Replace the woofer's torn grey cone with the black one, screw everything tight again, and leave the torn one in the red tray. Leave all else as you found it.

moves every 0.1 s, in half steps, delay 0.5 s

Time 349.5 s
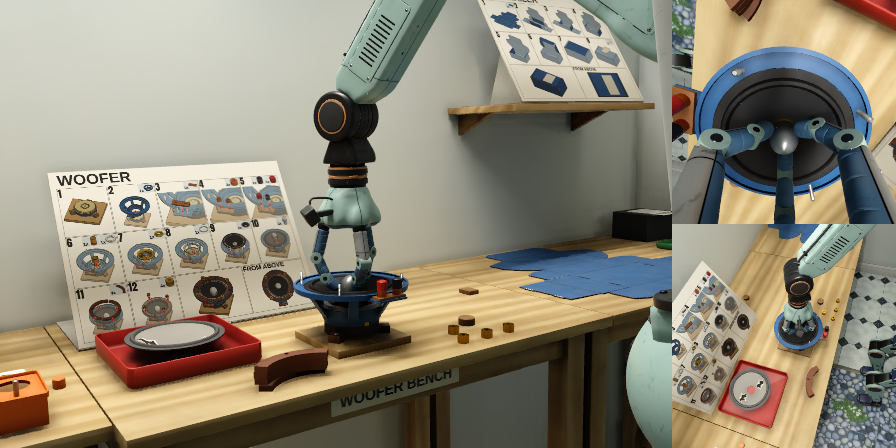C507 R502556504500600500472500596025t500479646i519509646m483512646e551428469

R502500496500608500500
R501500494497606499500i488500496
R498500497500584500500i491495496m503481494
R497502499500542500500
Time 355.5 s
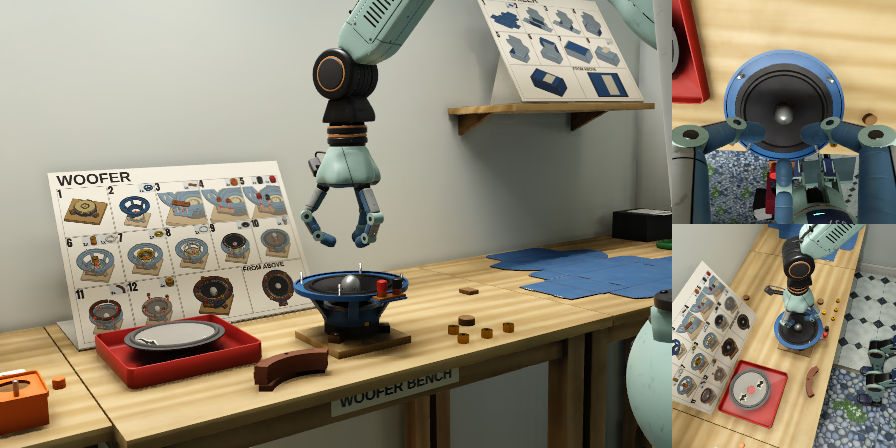C507 R503541504500600500600500508039t500470636i523513632m478513632e557421465

R477500463500450500500
R462500439500422500500
R455500424500404500500
R452502419500398500500
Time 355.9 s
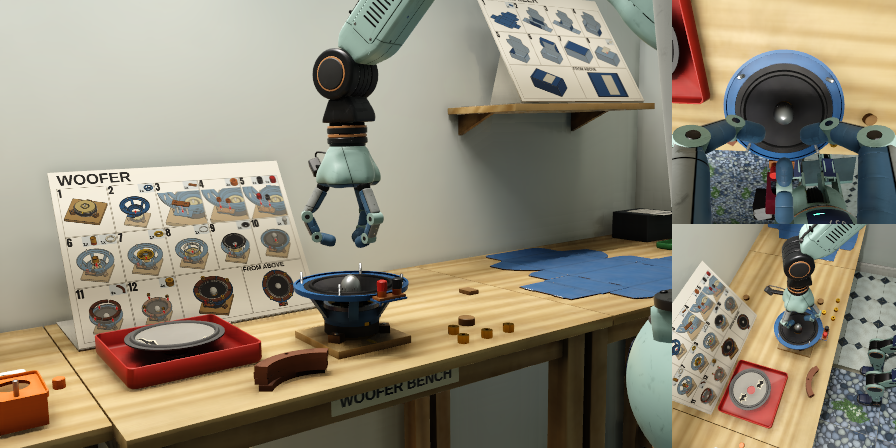C507 R503541504500600500600500508038t500472633i522513632m477513633e557421465

R451502418500394500500
R452508419500394500500
R453520421500392500500
R460542433497392499500
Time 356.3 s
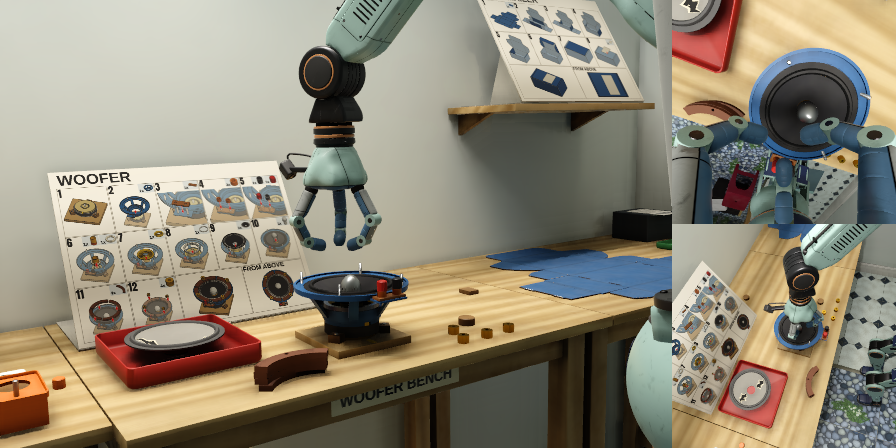C507 R497541494500600500587500549037t500474632i522513632m477513633e555421462

R468566449497392499500
R478580469498408501500
R492580486499438503500
R498560497501464502500
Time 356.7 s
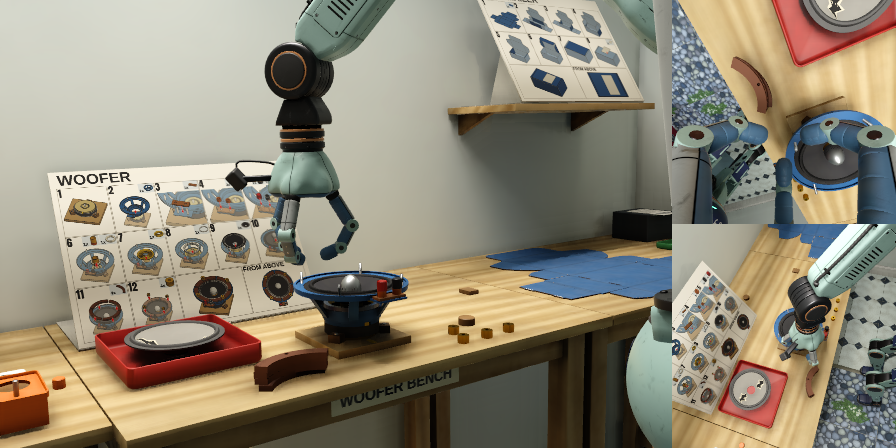C507 R486542476500600501524499597037t500474632i522513632m477513633e550421454

R500528500
hold
R502500499498500501500
hold
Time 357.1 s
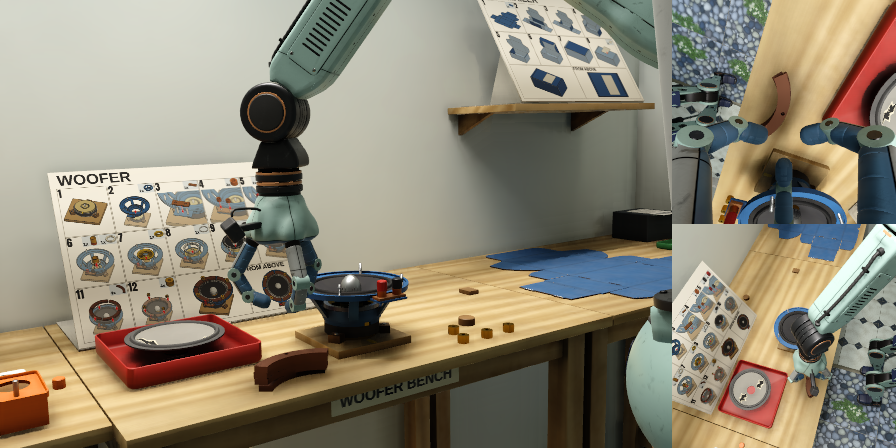C507 R480557466500600500453500588037t500474632i522513632m477513633e540429452

hold
hold
R500522500
R498544501
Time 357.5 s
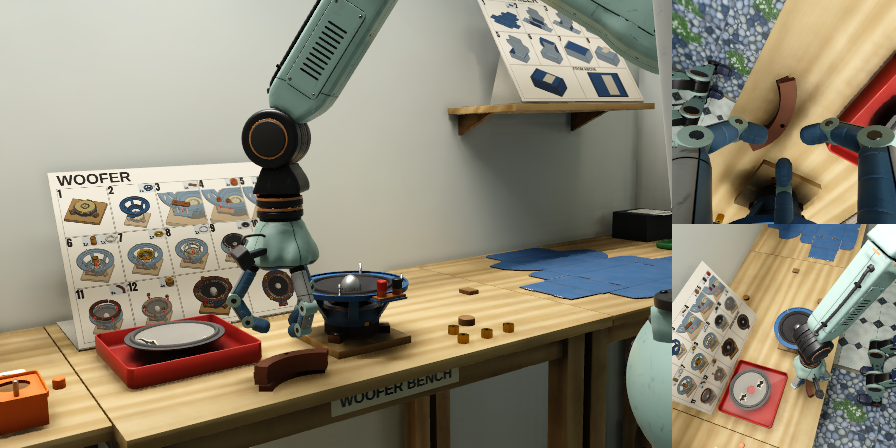C507 R480562466500600500444500583037t500474632i522513632m477513633e536433453

R498544501
R498530501
R500514500
hold
hold
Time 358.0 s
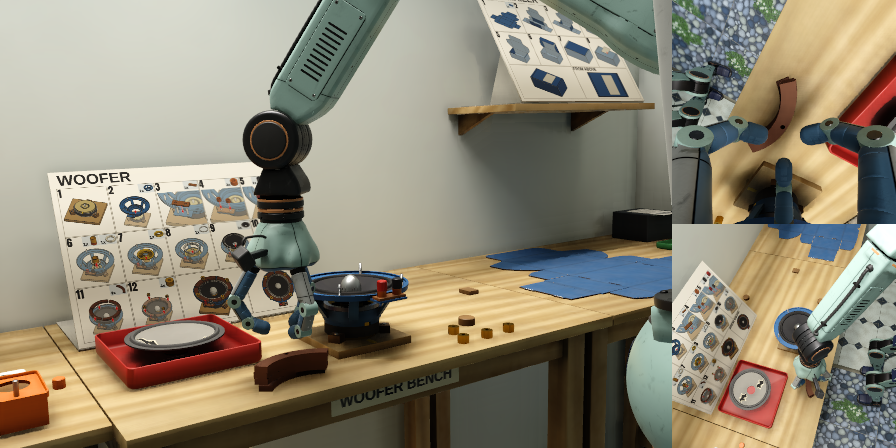C507 R480564466500600500444500583037t500474632i522513632m477513633e536434453

Rt500504500i496497500m504498500
hold
Rt500504500m504498500
Rt500503500i496498500m504497500
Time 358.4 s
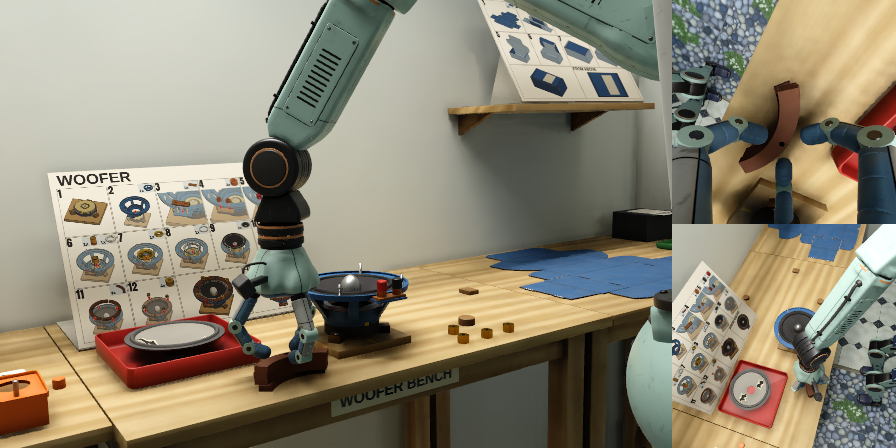C507 R480571466500600500444500583037t500474632i522513632m477513633e532439454

Rt500503500i496498500m504497500
Rt500503500i496498500m504497500
Rt500504500i496497500m505498500
Rt500504500i496497500m505498500
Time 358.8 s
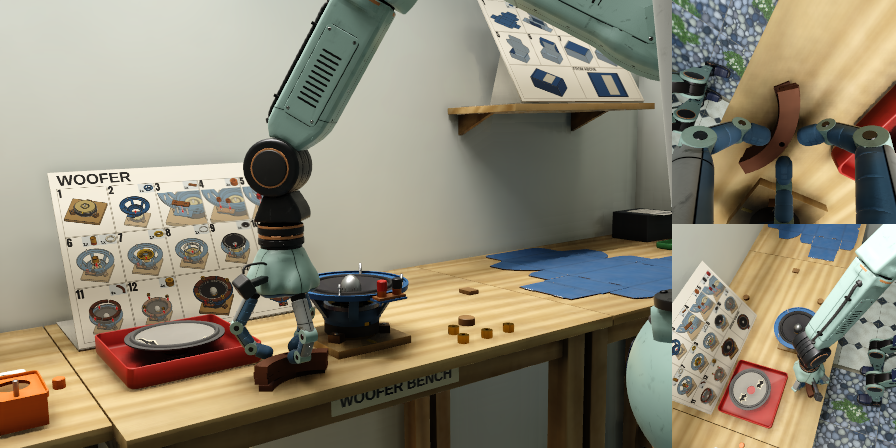C507 R480571466500600500444500583030t500477632i519511632m480512633e532439454

Rt500500499i499499499m501499499
R500502500t500501498i497498497m502497497
Rt500502497i496497496m503497496
Rt500504498m504497497
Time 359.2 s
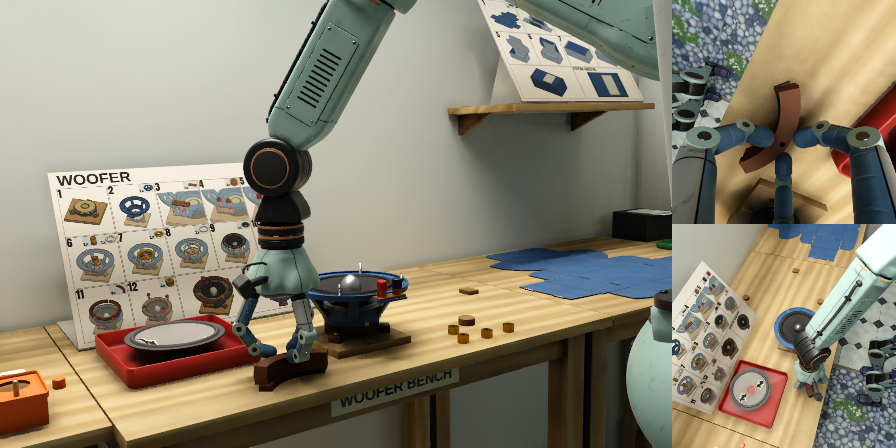C507 R480571466500600500444500583021t500480633i515509632m484509633e532439454

Ri497497498m503497498
R500498500i498497499m502497499
R500488500
R500472500500502500500
